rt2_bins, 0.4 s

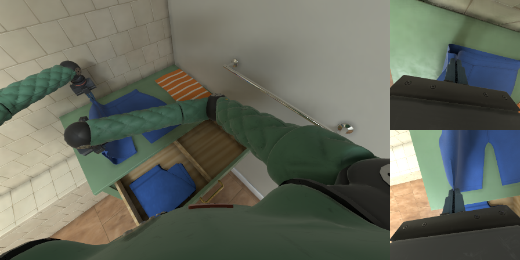R 534 332 996, 33 18 -92, 47 -88 0, 2. L 947 469 929, 8 4 -100, 48 -88 1, 3. Base. Camera 136 -7 1605, 54 -12 -83, -21 -98 1

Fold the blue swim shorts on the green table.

0 145 95 145 136 112 128 248 138 110 139 131 125 127 251 128 128 128
